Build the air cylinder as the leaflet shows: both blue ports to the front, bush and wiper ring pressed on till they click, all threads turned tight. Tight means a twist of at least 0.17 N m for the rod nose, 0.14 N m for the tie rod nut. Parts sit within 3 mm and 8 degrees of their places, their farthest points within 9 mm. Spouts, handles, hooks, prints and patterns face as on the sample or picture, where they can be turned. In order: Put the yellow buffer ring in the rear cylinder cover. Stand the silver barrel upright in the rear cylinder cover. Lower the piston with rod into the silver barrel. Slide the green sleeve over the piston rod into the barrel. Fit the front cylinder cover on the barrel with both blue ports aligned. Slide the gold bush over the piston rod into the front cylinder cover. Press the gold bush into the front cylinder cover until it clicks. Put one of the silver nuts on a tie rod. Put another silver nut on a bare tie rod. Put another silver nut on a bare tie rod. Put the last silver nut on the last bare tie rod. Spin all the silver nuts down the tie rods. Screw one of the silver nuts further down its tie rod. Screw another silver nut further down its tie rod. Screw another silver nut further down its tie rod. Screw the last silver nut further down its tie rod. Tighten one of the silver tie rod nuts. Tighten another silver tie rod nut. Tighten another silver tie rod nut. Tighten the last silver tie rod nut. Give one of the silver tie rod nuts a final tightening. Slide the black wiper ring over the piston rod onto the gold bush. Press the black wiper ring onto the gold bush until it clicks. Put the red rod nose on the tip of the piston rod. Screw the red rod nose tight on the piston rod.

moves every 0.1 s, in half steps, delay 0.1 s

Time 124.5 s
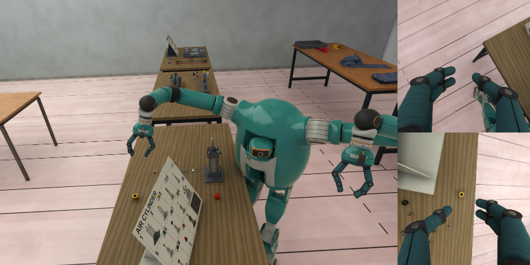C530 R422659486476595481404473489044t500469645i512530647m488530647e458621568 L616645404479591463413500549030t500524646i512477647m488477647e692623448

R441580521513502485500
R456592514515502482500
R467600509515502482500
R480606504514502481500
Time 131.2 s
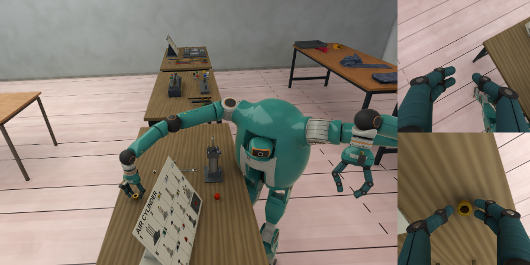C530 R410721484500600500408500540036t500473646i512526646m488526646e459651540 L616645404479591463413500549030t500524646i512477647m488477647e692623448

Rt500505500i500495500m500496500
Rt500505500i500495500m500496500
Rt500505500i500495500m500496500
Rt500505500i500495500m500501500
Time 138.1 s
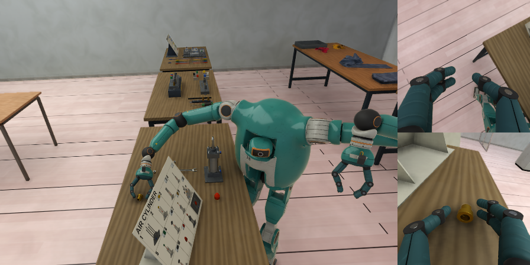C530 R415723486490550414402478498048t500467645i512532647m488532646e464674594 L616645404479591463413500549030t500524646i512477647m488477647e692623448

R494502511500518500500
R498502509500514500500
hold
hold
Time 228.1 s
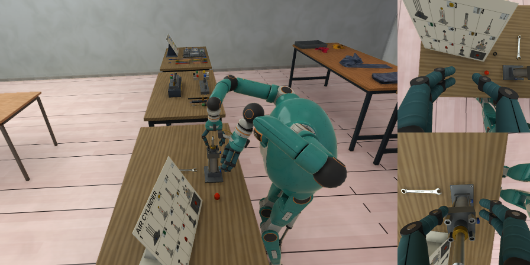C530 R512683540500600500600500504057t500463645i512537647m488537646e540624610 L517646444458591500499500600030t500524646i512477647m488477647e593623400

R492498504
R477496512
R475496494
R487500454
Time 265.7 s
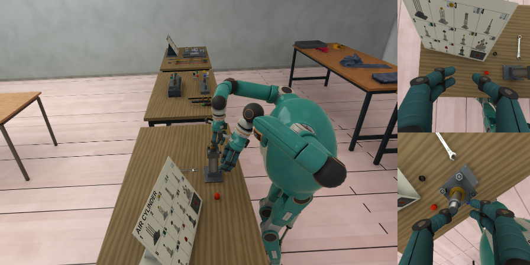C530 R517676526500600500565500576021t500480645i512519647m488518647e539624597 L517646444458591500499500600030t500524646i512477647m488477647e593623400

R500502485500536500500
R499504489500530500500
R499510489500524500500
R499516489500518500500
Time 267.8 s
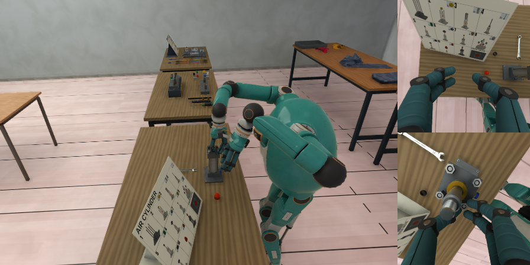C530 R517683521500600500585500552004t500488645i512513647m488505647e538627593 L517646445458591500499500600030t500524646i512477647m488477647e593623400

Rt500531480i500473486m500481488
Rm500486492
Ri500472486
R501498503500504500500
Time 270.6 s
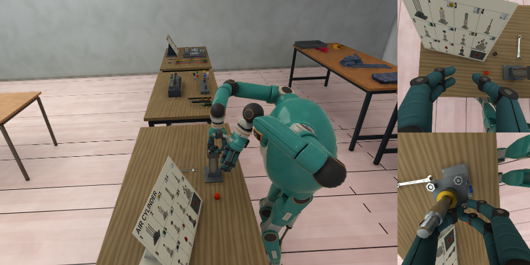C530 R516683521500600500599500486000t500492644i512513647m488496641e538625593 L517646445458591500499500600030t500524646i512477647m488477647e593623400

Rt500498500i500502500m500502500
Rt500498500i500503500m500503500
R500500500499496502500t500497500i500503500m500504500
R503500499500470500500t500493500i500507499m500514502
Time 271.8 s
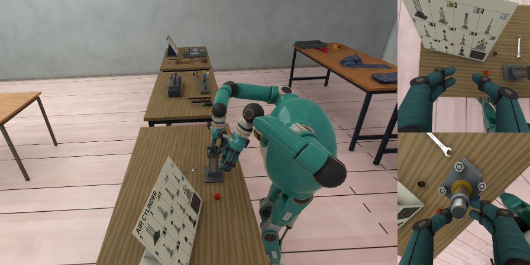C530 R518683521500600500568500573021t500481646i512519647m488518647e538627594 L517646445458591500499500600030t500524646i512477647m488477647e593623400

hold
hold
hold
R499502502t500505500i500495500m500495500
hold
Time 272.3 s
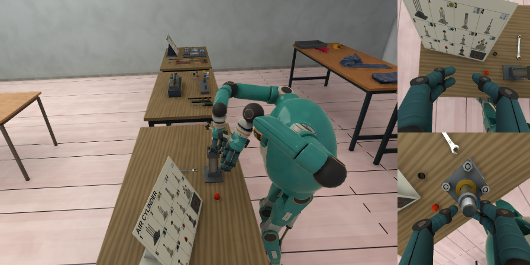C530 R518683521500600500558500581021t500481646i512519647m488518647e538628594 L517646445458591500499500600030t500524646i512477647m488477647e593623400

R499502502t500505500i500494500m500495500
Rt500505500i500494500m500495500
Rt500505500i500494500m500495500
Rt500505500i500497500m500495500
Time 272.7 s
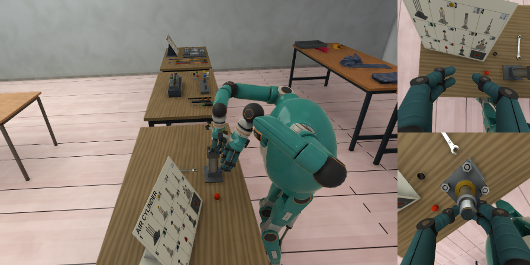C530 R518683522500600500558500581008t500487646i512512647m488511647e538628594 L517646445458591500499500600030t500524646i512477647m488477647e593623400

Rt500500499i500500499m500495500
Rt500499499m500495500
Rt500507497i500493497m500496498
Rt500520491i500483494m500488494
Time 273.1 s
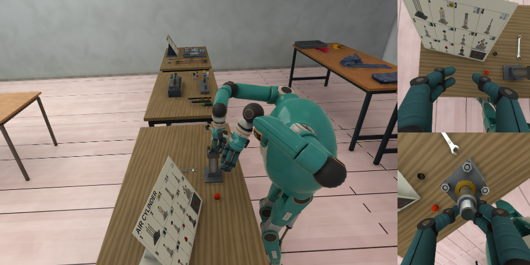C530 R518683522500600500558500581005t500487645i512512647m488506646e538628594 L517646445458591500499500600030t500524646i512477647m488477647e593623400

Rt500531482i500475488m500480488
Rt500532479i500472485m500480488
Rt500530480m500486491
R501498503500502500500t500529481i500471485m500489493
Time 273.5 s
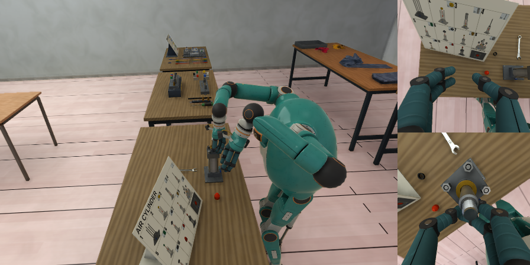C530 R517683521500600500558500581000t500491644i512512647m488496641e538628594 L517646444458591500499500600030t500524646i512477647m488477647e593623400

R501498503502516501500
R500498500502530501500i500471484
R500498500500536500500
R501498503500536500500
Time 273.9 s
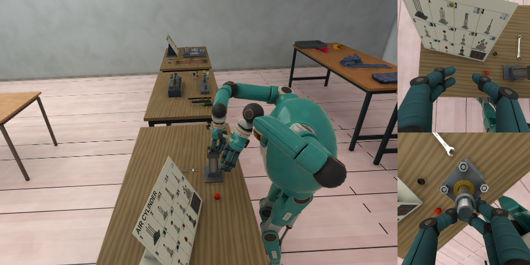C530 R517683521500600501570500572000t500492644i512512647m488496641e538628593 L517646444458591500499500600030t500524646i512477647m488477647e593623400

R499498502500536500500
R499498502500536500500
R501498503499536502500
R501498503499538502500
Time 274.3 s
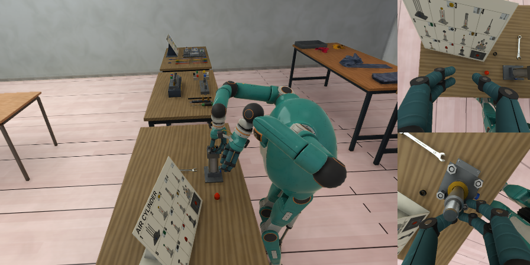C530 R517683521500600501588500548000t500491644i512512647m488496641e538627593 L517646444458591500499500600030t500524646i512477647m488477647e593623400

R499498502498538499500
R499498502498536499500
R501498503500536500500
R501498503500536500500
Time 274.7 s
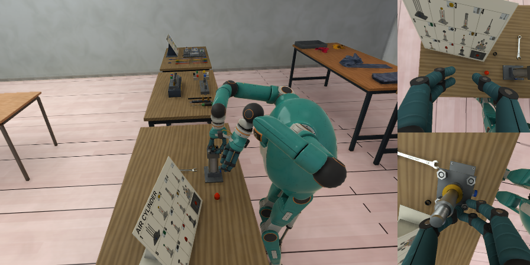C530 R516683521500600500597500526000t500491644i512512647m488496641e538626593 L517646444458591500499500600030t500524646i512477647m488477647e593623400

R501498503499536502500
R501498503499538502500
R501498503500538500500
R502498501500534500500
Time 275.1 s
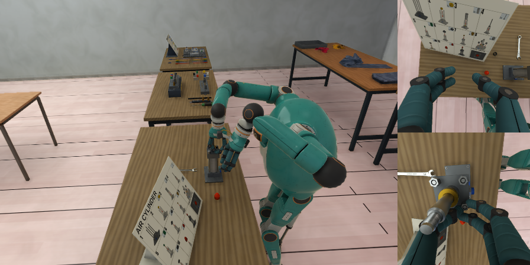C530 R516683521500600500600500499000t500491644i512512647m488496641e538625593 L517646444458591500499500600030t500524646i512477647m488477647e593623400

R502498501500522500500
hold
hold
R502498501499510502500
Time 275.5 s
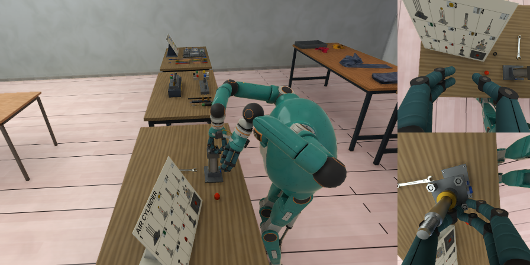C530 R516683521500600500599500486000t500492644i512512647m488496641e538625593 L517646445458591500499500600030t500524646i512477647m488477647e593623400

R502498501499518502500
R502498501500514500500t500528482i500470483
hold
hold
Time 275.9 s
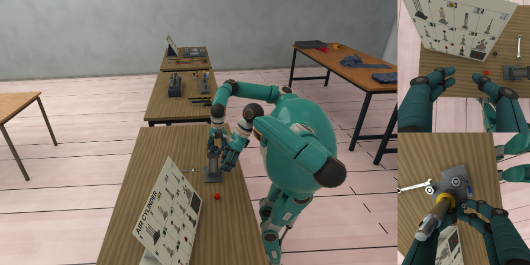C530 R516683521500600501598500478000t500491644i512512647m488496641e538624592 L517646444458591500499500600030t500524646i512477647m488477647e593623400

Rt500515492i500484493m500494496
R500496500t500501500i500499500m500499500
Rt500499500i500501500m500502500
Rt500498500i500502500m500503500
Rt500497499i500503499m500504500
R499496502t500492500i500506499m500513502
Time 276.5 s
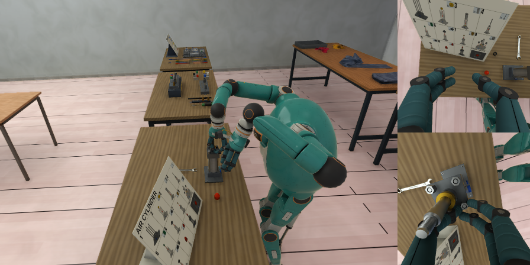C530 R516683521500600501597500478001t500489645i512515648m488498641e539624592 L517646444458591500499500600030t500524646i512477647m488477647e593623400

R499480502t500490500i500506499m500516504
R497462501500504500500t500490501i500503500m500515504
R489454501500514500500t500492501m500510503
R480454502500528500500i500499500m500506502
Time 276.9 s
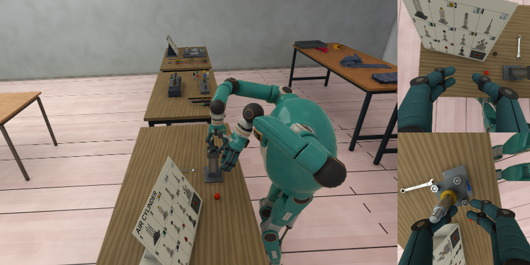C530 R515677521500600501597500475021t500479645i512520647m488514645e539622592 L517646445458591500499500600030t500524646i512477647m488477647e593623400

R470454503499544502500t500501500
R461454503499552502500t500504500i500499500
R466462502498550499500m500501500
R475476500500542500500
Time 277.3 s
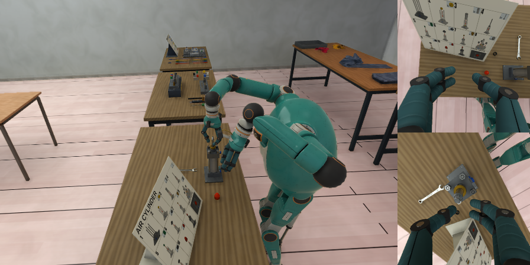C530 R508667522500600500583500445023t500479645i512519647m488518646e541617589 L517646445458591500499500600030t500524646i512477647m488477647e593623400

R483488501499532502500
R489496501499524502500
R491500501500520500500
R494502500500518500500
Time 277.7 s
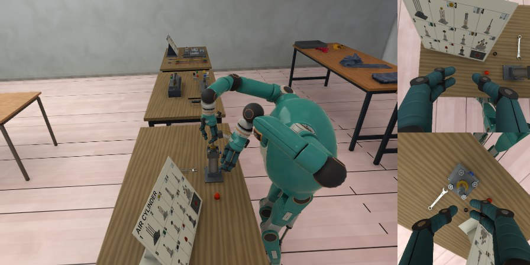C530 R505665522500600500568500427021t500480645i512519647m488518646e541615587 L517646445458591500499500600030t500524646i512477647m488477647e593623400

R494506500500518500500
R494512500500522500500
R496526501499530502500
R498540499499540502500
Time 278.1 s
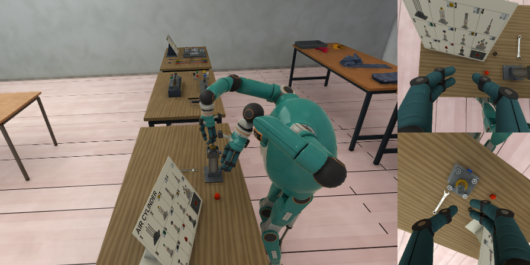C530 R503668522500600500552500415021t500480645i512519647m488518646e541616587 L517646445458591500499500600030t500524646i512477647m488477647e593623400

R499554502500542500500
R500560500498536499500
R500554500498520499500
R500540500500506500500
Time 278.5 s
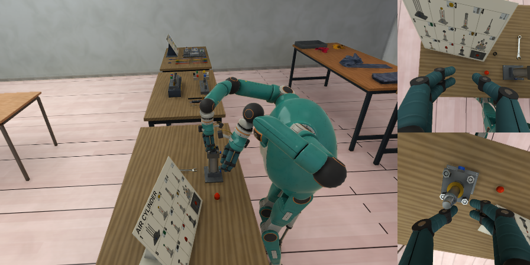C530 R503679522500600499530499405021t500480645i512519647m488518646e540620588 L517646445458591500499500600030t500524646i512477647m488477647e593623400

R502522501
hold
R500500500
hold
R501500498500498500500
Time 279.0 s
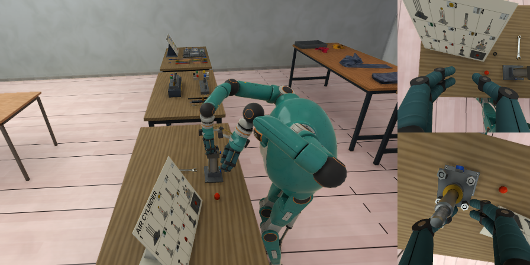C530 R503683522500600500529500404021t500480645i512519647m488518646e539622588 L517646445458591500499500600030t500524646i512477647m488477647e593623400

R501500496500484500500
R499500496500472500500
R499500497500480500500
R501500498
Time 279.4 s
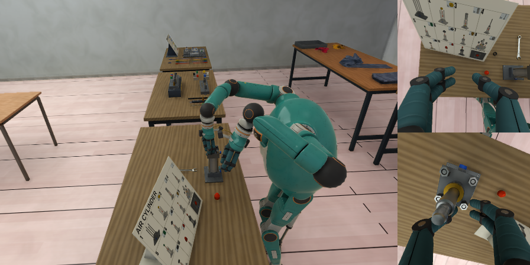C530 R503683522500600500541500409021t500480645i512519647m488518646e539623588 L517646445458591500499500600030t500524646i512477647m488477647e593623400

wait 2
Rt500504500i500496500m500497500
R501498503t500505500i500495500m500496500
R501500503t500505500i500495500m500496500
Rt500505500i500495500m500496500
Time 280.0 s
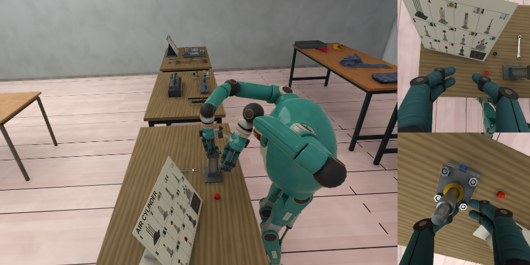C530 R504683522500600500542500409016t500483646i512516647m488516646e539623588 L517646445458591500499500600030t500524646i512477647m488477647e593623400

R500502500t500505500i500495500m500496500
Rt500505500i500495500m500496500
Rt500500499i500499500m500496501
Rt500499499m500496500
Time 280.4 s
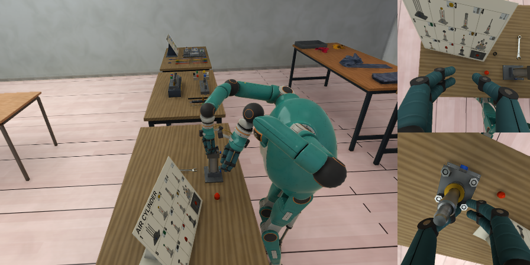C530 R504683522500600500542500409008t500487646i512512647m488512646e539623588 L517646445458591500499500600030t500524646i512477647m488477647e593623400

Rm500495500
Ri500498499m500497500
Rt500513495i500489496m500491496
Rt500525487i500479490m500483490
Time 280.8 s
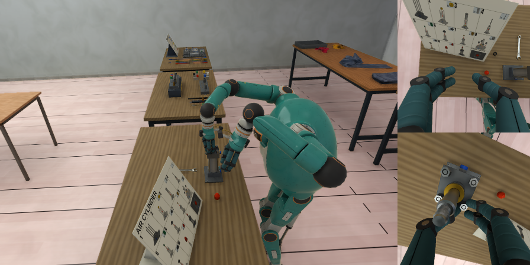C530 R504683522500600500542500409006t500486645i512512647m488507647e539623588 L517646445458591500499500600030t500524646i512477647m488477647e593623400

Rt500528484i500476488m500481489
R501500498500502500500t500526484i500475487
R501498498501516503500t500527483i500473485m500489493
R500498500501530503500t500527482i500472485m500489493
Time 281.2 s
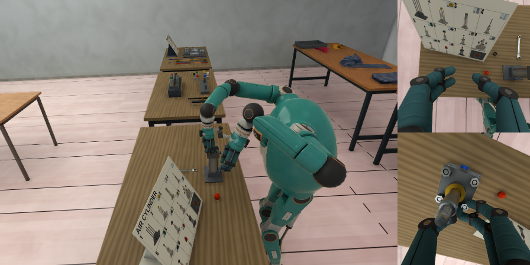C530 R504683522500600500541500409000t500491644i512511647m488496641e539623588 L517646445458591500499500600030t500524646i512477647m488477647e593623400

R500498500500536500500t500528482m500488493
R500498500500538500500
R500498500499538502500
R500498500499538502500
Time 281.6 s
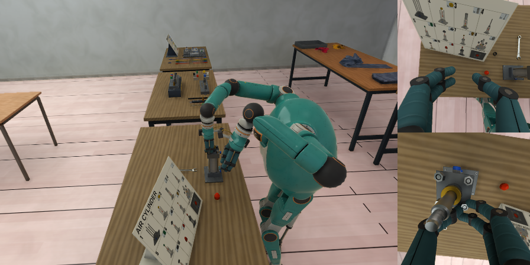C530 R504683522500600500517500402000t500491644i512511647m488495641e539622588 L517646445458591500499500600030t500524646i512477647m488477647e593623400

R500498500499538502500
R500498500500536500500
R500498500500524500500
hold
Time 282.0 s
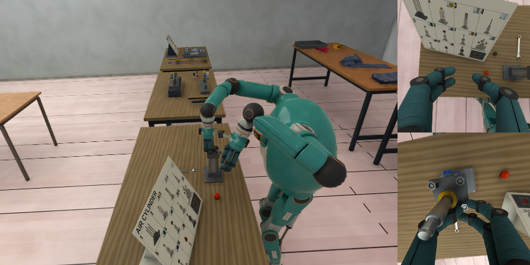C530 R504683523500600500487500401000t500491644i512511647m488495641e540621588 L517645445458591500499500600030t500524646i512477647m488477647e593623400

hold
Rt500521488i500478489m500492495
R500496500t500508496i500492497m500497498
Rt500499500i500501500m500501500
Rt500498500i500502500m500502500
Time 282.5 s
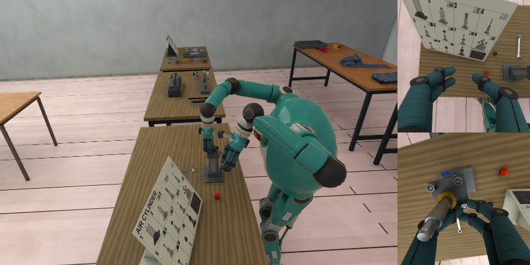C530 R504683523500600500486500401000t500490644i512512647m488496641e540621589 L517646445458591500499500600030t500524646i512477647m488477647e593623400

Rt500497500i500503500m500503500
R500500500500494500500t500497499i500503499m500504500
R501502498500468500500t500494500i500506499m500515503
R499502496503442499500t500495501i500504500m500517505
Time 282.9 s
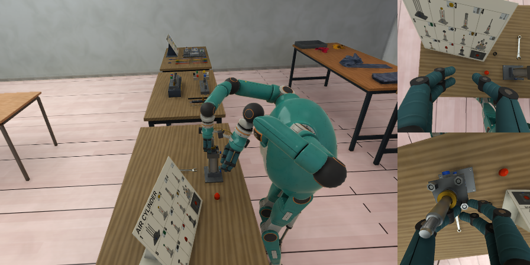C530 R504683523499600500491500400004t500486644i512516647m488499641e540620589 L517646445458591500499500600030t500524646i512477647m488477647e593623400

R500500494503430499500t500496501m500515504
R502500494501426498500m500510503
R501500496500424500500t500498501
R501500496500426500500
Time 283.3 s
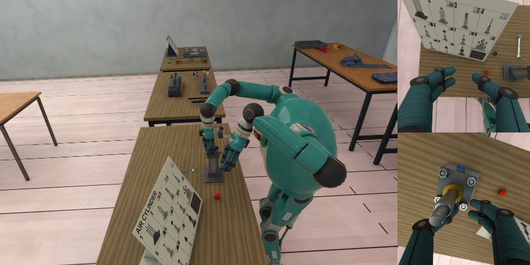C530 R504683522500600500543500410019t500482645i512519647m488516646e539622588 L517646444458591500499500600030t500524646i512477647m488477647e593623400

R501500496503426499500
R501500496503432499500m500501500
R503500499500458500500
Ri500499500
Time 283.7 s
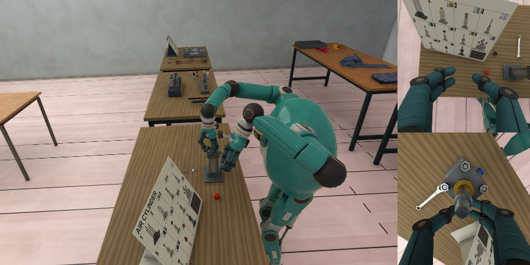C530 R504683521500600500582501442021t500480646i512519647m488518646e539624587 L517646444458591500499500600030t500524646i512477647m488477647e593623400

R499500502500498500500
hold
hold
Rt500504500i500495500m500496500
R500498500t500505500i500494500
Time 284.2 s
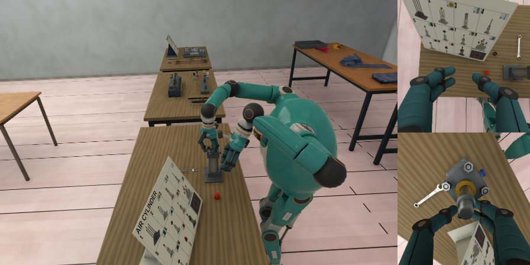C530 R504683521499600500583501445020t500481646i512518647m488518646e539624587 L517646445458591500499500600030t500524646i512477647m488477647e593623400

R500500500t500505500i500494500m500496500
R500502500t500505500i500494500m500495500
Rt500505500i500494500
Rt500505500i500499499m500495500
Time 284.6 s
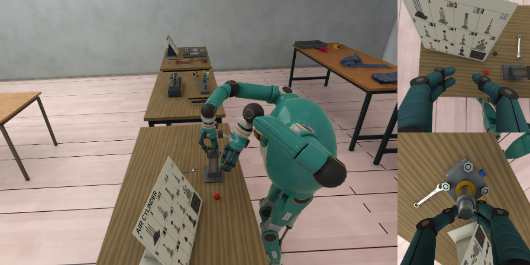C530 R504683521499600500583501444008t500487646i512512648m488512646e539624587 L517646445458591500499500600030t500524646i512477647m488477647e593623400

Rt500500499m500495500
Rt500500499m500495500
Rm500495500
Rt500506498i500495499m500497499
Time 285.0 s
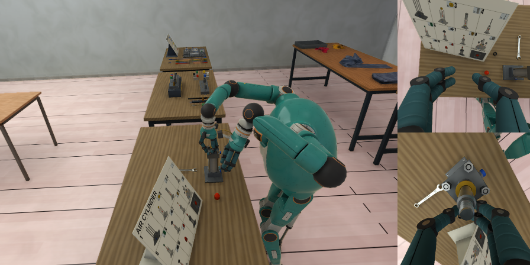C530 R504683521499600500583501444007t500487645i512513647m488508647e539624587 L517646445458591500499500600030t500524646i512477647m488477647e593623400

Rt500519491i500486494m500488494
Rt500529483i500477489m500481488
Rt500531480i500474486m500480488
R503500499500502500500t500529481i500472485
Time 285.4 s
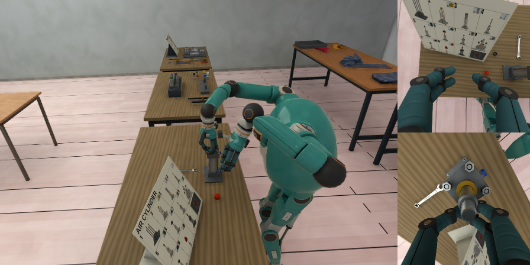C530 R504683521499600500583501444000t500491644i512512647m488497641e539624588 L517646445458591500499500600030t500524646i512477647m488477647e593623400

R503498499500516500500t500528482m500488493
R501498498498530499500
R500498500498536499500
R500498500500536500500
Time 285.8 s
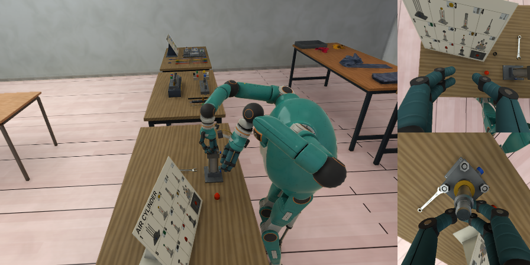C530 R504683521500600500574500433000t500491644i512512647m488496641e539624587 L517646445458591500499500600030t500524646i512477647m488477647e593623400

R500498500500536500500
R502498501500538500500
R502498501499538502500
R502498501499538502500
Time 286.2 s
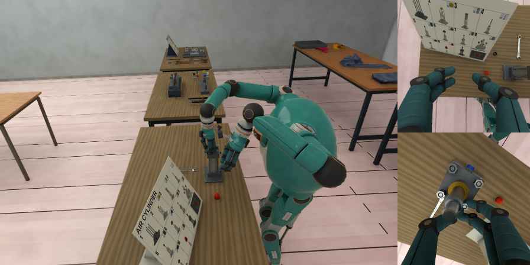C530 R503683522500600500553500415000t500491644i512512647m488496641e539623588 L517646445458591500499500600030t500524646i512477647m488477647e593623400

R502498501500538500500
R500498500500536500500
R501498498499528502500
R503498499499518502500
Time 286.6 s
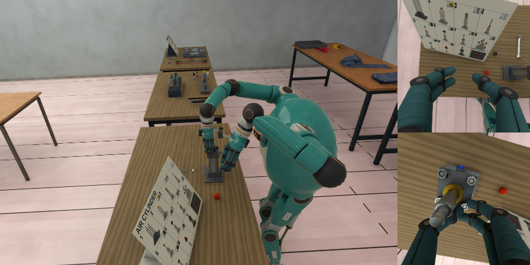C530 R503683522501600500529500404000t500491644i512512647m488495641e539623588 L517646445458591500499500600030t500524646i512477647m488477647e593623400

R503498499500514500500
R501500498500514500500
R501498498500512500500
R503498499500512500500
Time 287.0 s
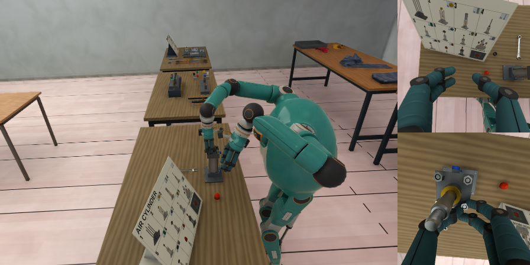C530 R503683522501600500518500402000t500491644i512512647m488495641e539622588 L517646445458591500499500600030t500524646i512477647m488477647e593623400

R501500498502514501500
R501498498501514503500
R503498499499512502500
R501500498501496498500
